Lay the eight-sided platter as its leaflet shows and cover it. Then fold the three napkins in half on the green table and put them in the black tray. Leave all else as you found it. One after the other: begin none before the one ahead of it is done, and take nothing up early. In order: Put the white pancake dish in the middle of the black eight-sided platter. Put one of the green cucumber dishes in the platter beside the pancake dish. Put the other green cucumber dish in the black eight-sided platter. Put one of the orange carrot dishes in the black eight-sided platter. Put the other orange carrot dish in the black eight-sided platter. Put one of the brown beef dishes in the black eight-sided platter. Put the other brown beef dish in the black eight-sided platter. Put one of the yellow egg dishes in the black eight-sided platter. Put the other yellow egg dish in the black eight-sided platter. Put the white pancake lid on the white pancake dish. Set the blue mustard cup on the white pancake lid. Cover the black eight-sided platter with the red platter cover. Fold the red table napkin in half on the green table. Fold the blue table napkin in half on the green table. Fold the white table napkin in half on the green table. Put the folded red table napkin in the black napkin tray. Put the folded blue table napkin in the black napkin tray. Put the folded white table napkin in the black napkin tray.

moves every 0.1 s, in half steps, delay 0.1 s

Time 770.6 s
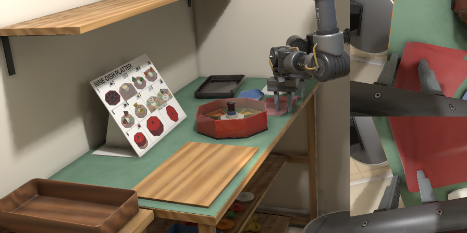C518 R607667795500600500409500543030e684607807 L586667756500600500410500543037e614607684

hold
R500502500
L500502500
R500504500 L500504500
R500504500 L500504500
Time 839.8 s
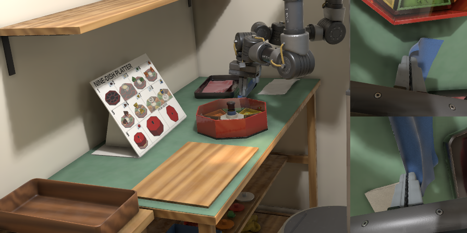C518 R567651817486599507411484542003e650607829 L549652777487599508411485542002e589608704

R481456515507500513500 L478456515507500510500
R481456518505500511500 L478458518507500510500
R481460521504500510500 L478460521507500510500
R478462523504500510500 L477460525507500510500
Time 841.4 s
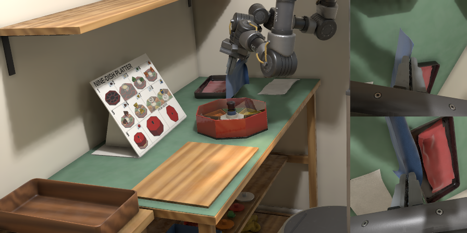C518 R557632828468594516415465539003e644604843 L538633788471594519415465540002e576607709

L501500499
hold
hold
hold
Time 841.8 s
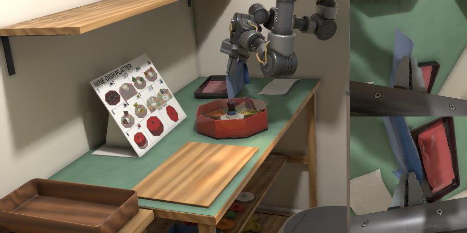C518 R557632828468594516415465539003e644604843 L538633788471594519415465539002e576607708

hold
hold
hold
hold
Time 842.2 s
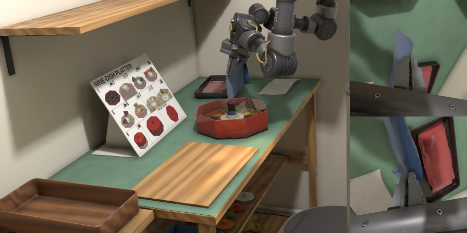C518 R557632828468594516415465539003e644604843 L538633788471594519415465540002e576607708

R500500500
hold
hold
hold
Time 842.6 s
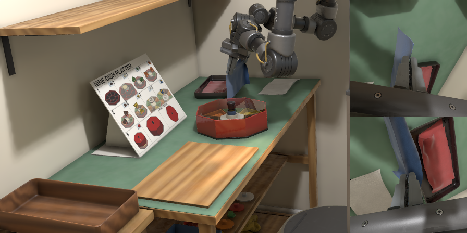C518 R557632828468594516415465539003e644604843 L538633788471594519415465540002e576607708

hold
hold
hold
hold
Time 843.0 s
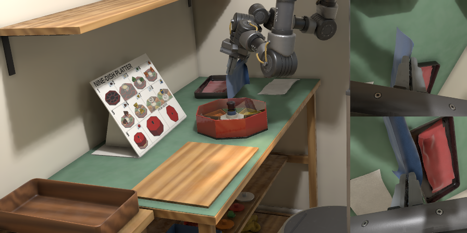C518 R557632828468594516415465539003e644604843 L538633788471594519415465540002e576607708

hold
hold
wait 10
B500500492
B500500476
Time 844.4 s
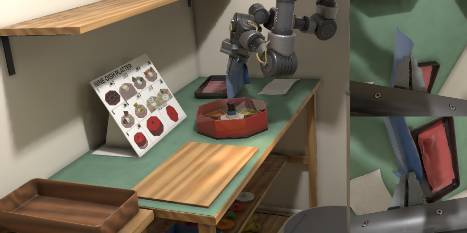C518 R557632828468594516415465539003e644604843 L538633788471594519415465540002e576607708

R501500501 B500500458
B500500452
L503498503 B500500459
B500500476
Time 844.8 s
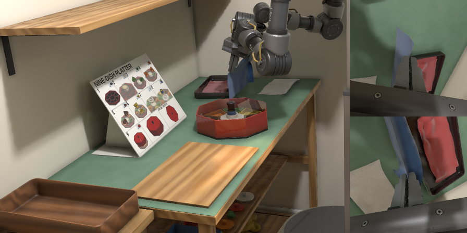C518 R564632836470594519419465547003e653604842 L542633797473594522419465547002e572607715

hold
L497500495
hold
hold
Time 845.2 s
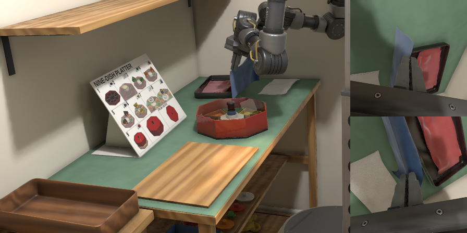C518 R568632839471593520422465551003e657604841 L544633802474594523421465551002e570607718

R502500501 L502500501
hold
hold
hold
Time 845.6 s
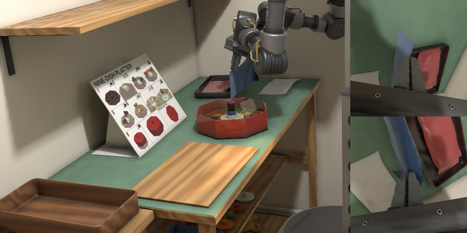C518 R568632839471593520421465551003e656604841 L544633801474594523421465551002e570607717

hold
hold
hold
hold
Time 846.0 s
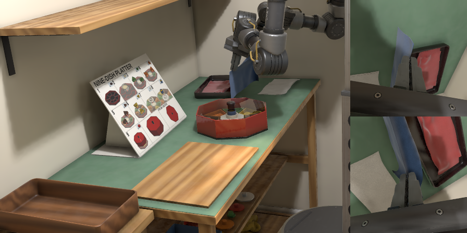C518 R568632839471594520421465551003e656604841 L544633801474594523421465551002e570607717

hold
hold
hold
hold
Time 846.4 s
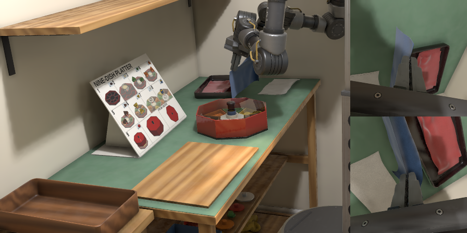C518 R568632839471594520421465551003e656604841 L544633801474594523421465551002e570607717

hold
hold
R502500507500498500500 L505500504500498500500
R506500515500496500500 L511500512503496500500
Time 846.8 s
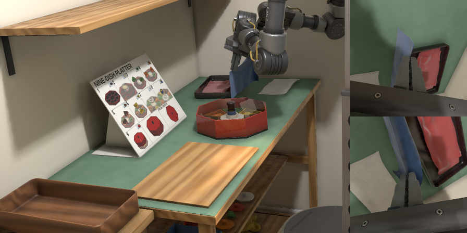C518 R568632839471594520421465551003e657604841 L544633801474594523421465551002e570607717

R512500527500492500500 L521500522503494500500
R516502538502490501500 L531500532504490501500
R518502548502488501500 L537500543507488501500
R520502555502486501500 L541502548508486499500
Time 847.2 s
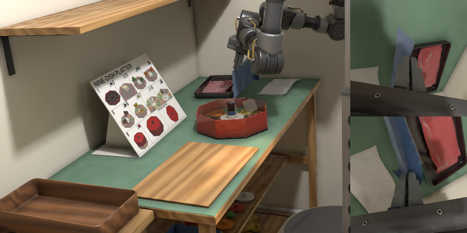C518 R569632843470594518419465548003e660605838 L547633804473593524419465548002e566606720

R522502559500484500500 L545502549508486499500
R522502559502484501500 L545500549508486499500
R522502559502486501500 L544500548508486499500
R522502559502486501500 L544500548508486499500
